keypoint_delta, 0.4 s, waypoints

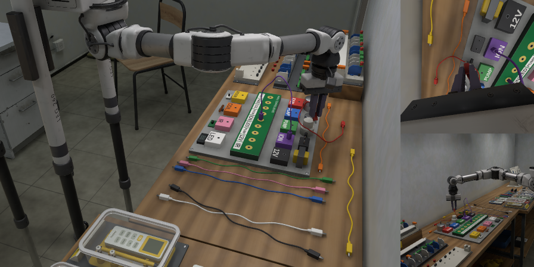R 347 571 979, -1 100 -3, -98 -1 -18, 11. Base. Camera 677, 0 55 83, 100 0 0

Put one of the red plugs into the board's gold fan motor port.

R463510568459481594482482592
